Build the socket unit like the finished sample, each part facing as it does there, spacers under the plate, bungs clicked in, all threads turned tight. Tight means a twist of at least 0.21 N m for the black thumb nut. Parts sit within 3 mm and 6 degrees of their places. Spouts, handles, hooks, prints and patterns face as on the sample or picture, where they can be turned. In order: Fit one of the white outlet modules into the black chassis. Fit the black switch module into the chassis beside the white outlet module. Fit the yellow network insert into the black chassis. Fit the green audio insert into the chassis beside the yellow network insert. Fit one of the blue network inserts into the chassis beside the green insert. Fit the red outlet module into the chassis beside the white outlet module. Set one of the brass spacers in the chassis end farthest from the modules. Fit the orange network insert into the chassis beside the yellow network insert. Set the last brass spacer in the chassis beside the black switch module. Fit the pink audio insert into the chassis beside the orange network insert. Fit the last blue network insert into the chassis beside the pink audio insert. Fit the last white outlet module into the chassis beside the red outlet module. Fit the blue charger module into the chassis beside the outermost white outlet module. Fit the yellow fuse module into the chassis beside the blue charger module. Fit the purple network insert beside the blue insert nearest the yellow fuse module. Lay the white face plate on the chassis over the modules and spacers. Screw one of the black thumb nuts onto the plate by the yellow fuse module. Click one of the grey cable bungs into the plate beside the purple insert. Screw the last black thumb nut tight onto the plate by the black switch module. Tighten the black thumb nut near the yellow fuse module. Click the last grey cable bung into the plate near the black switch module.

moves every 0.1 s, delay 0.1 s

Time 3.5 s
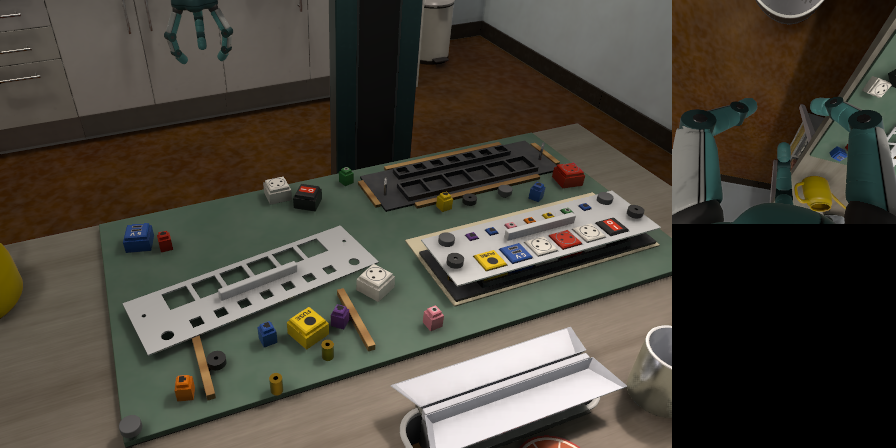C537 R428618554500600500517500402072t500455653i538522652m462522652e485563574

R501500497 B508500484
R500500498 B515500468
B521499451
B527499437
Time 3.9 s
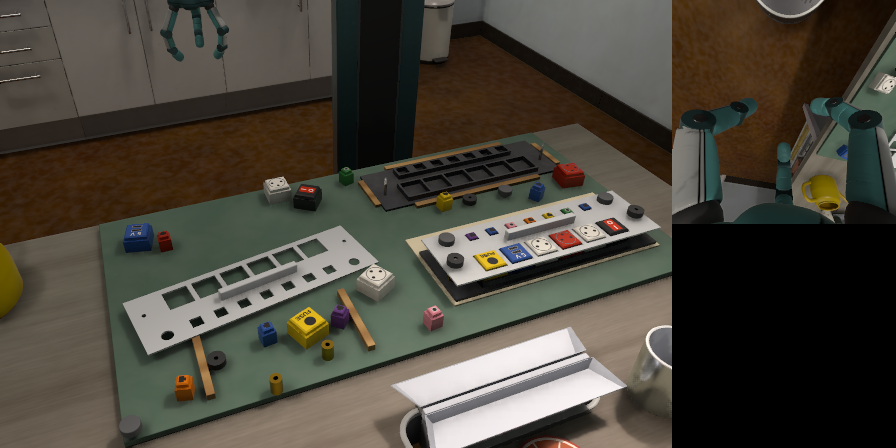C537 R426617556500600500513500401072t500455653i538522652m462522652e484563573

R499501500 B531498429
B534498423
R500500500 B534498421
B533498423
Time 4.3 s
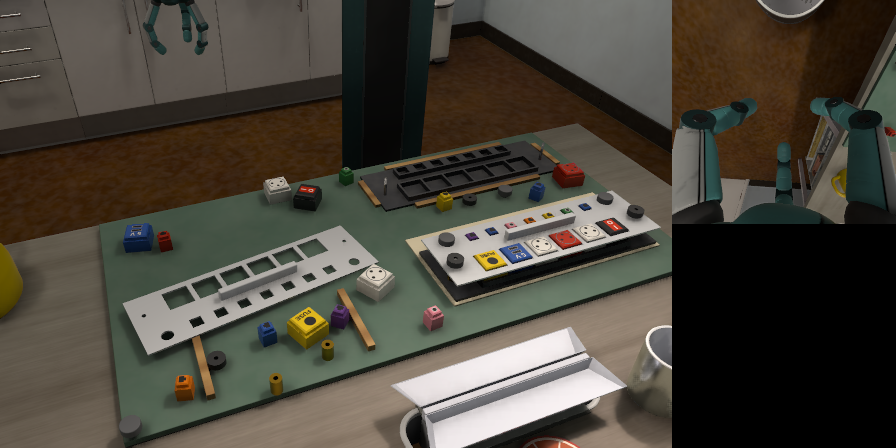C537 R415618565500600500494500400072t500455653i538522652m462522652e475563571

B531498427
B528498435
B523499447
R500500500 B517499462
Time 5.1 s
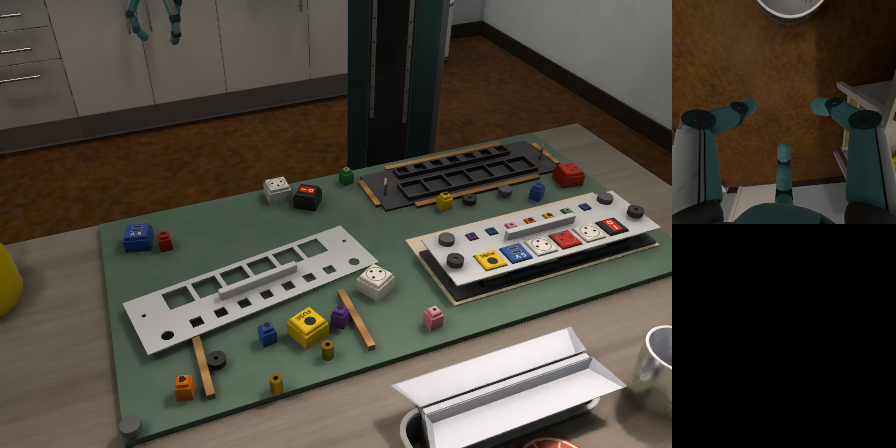C537 R403618581500600500466500406072t500455653i538522652m462522652e463563571

hold
hold
hold
hold
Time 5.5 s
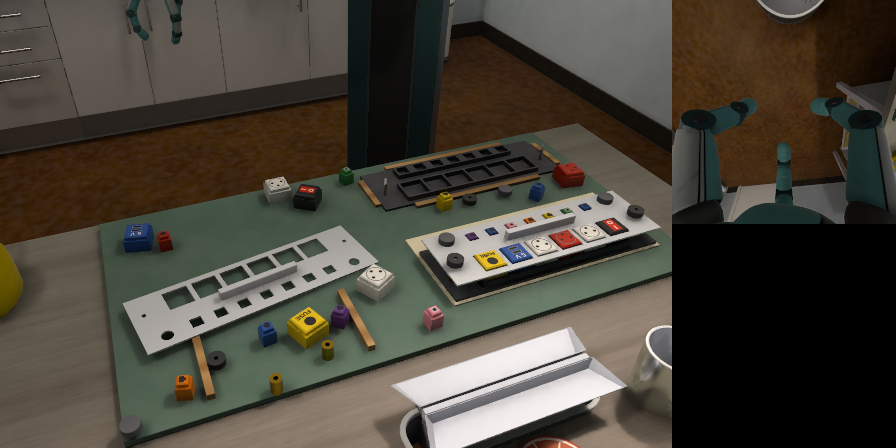C537 R403618581500600500467500406072t500455653i538522652m462522652e463563570

R500501499500500501500
R498502497500501502500
R496504494499502504500
R494506490499503506500
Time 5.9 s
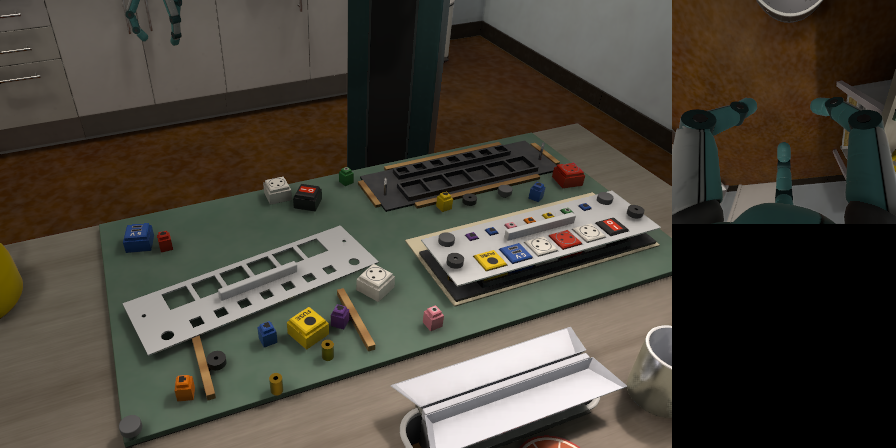C537 R403618580499600500466500406072t500455653i538522652m462522652e463563570

R493508487499504508500
R491509485499505510500
R490510482498506512500
R489510479497507513500
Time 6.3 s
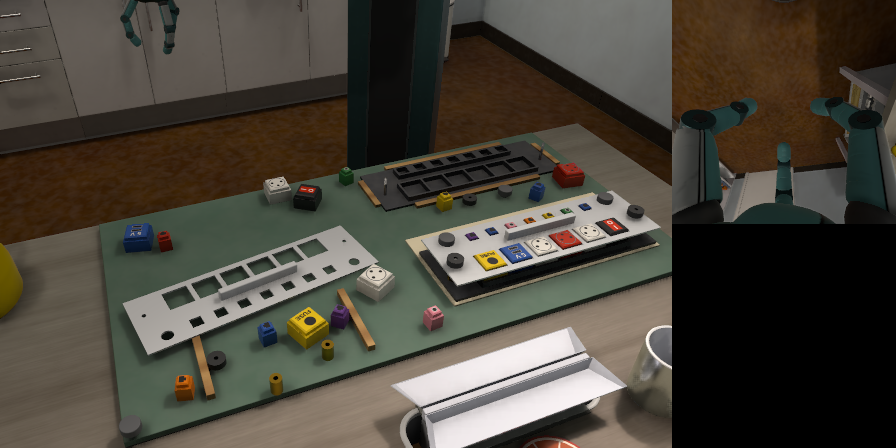C537 R399621575488599499462494408072t500455653i538522652m462522652e465565568

R488510476495509515500
R488510473494510516500
R489510471493511516500
R490510469492513517500
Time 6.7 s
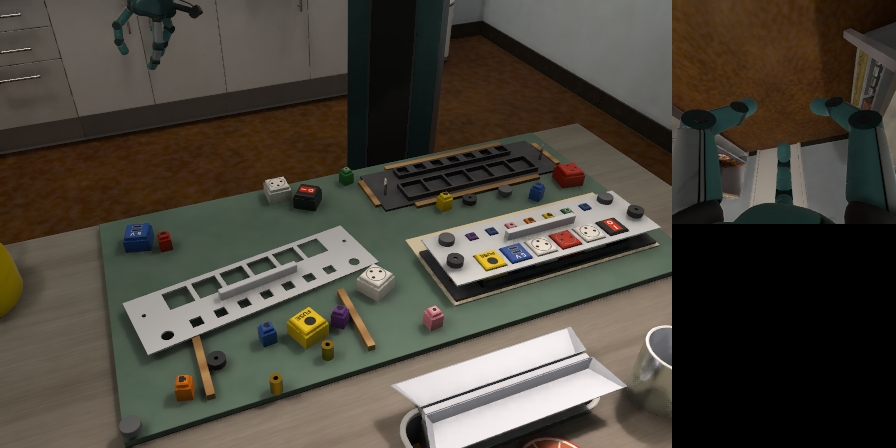C537 R394625566468595496453481414072t500455653i538522652m462522652e469567565

R492509468490515517500
R494508467488517517500
R496507467486518517500
R499507468485520516500
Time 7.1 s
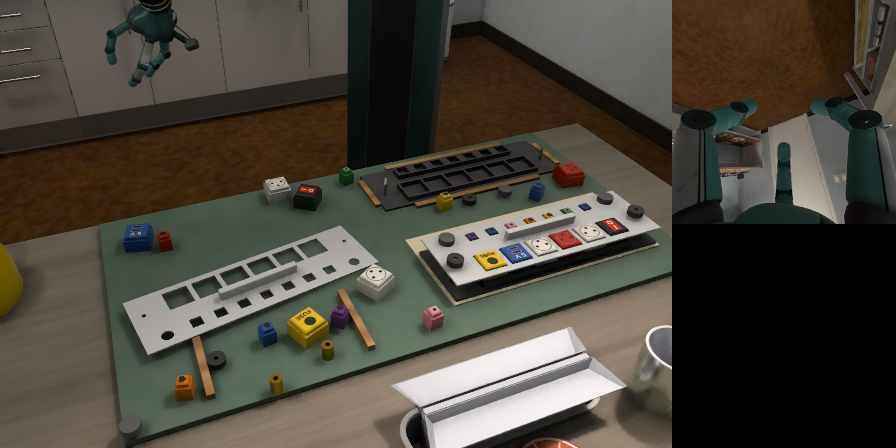C537 R389629553446584494444458428072t500455653i538522652m462522652e474571562

R503506469484521514500
R507506470482523513500
R511507471480525511500
R516509473479526509500
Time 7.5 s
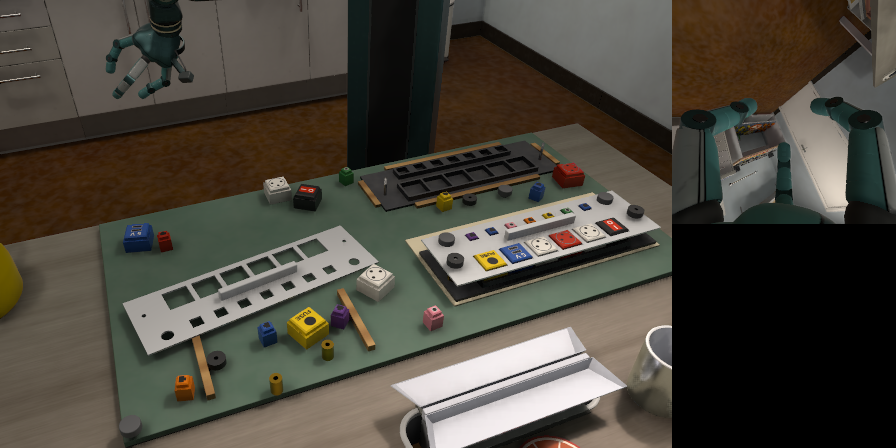C537 R389631540428569496439433458072t500455653i538522652m462522652e481574560

R520510475479527507500
R524512478478527504500
R528514480477528502500
R532517481477529499500
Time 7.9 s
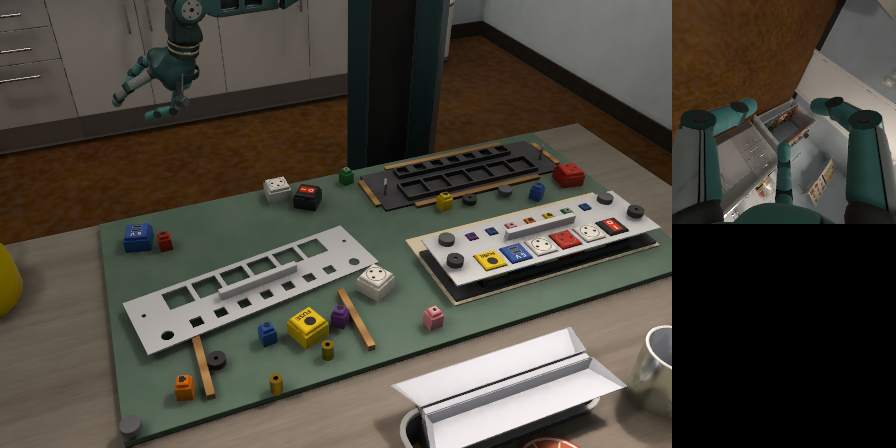C537 R397635529421561506439421504072t500455653i538522652m462522652e489578558

R536518482478529497500
R539519483478528494500
R542521484478528492500
R543520484479528490500
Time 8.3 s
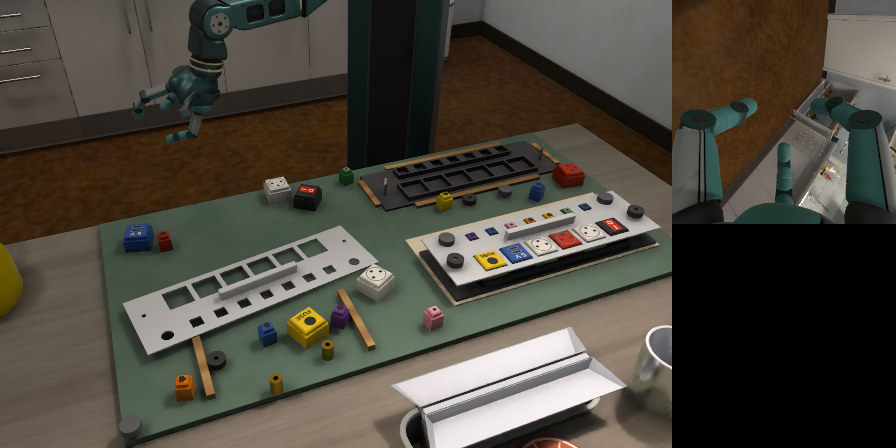C537 R411642522428567517448431551072t500455653i538522652m462522652e497580559

R545520483481527488500
R546519483482525487500
R546518484483524487500
R546516485484523486500
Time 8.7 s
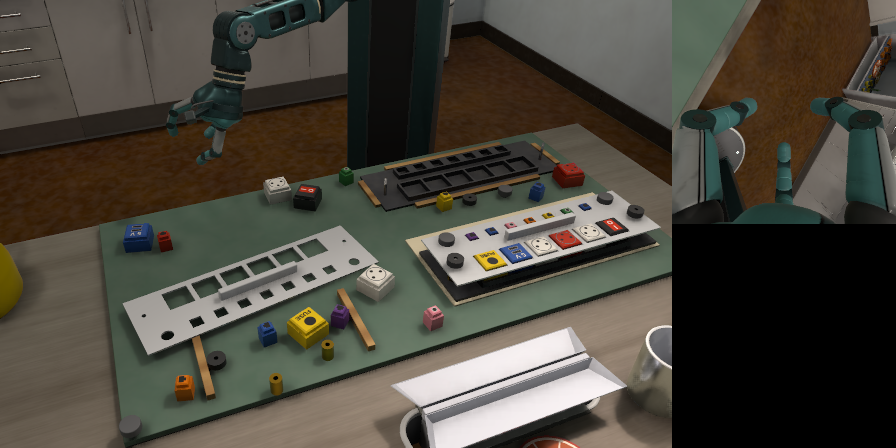C537 R430651515447582521466457584072t500455653i538522652m462522652e503582560

R544514485485521485500
R541511484486519485500
R539510485488518486500
R536507486490516487500
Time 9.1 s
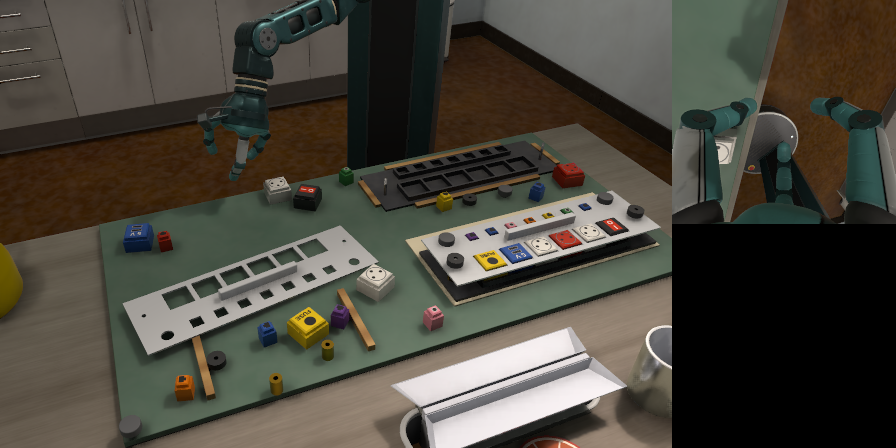C537 R449657508470594514488481598072t500455653i538522652m462522652e508584563

R532506488491514487500
R528504490492512488500
R524503491494510490500
R520502493495508492500
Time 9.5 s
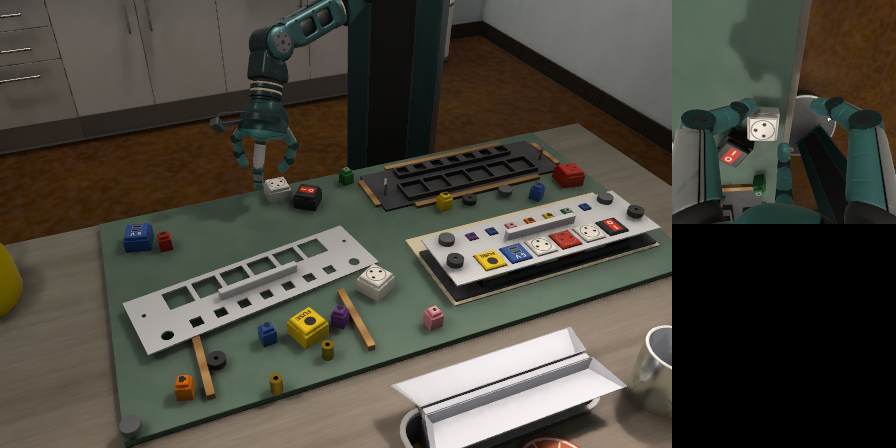C537 R462659502490599506507495600072t500455653i538522652m462522652e511584565

R514501494496507494500
R510500496497505496500
hold
hold
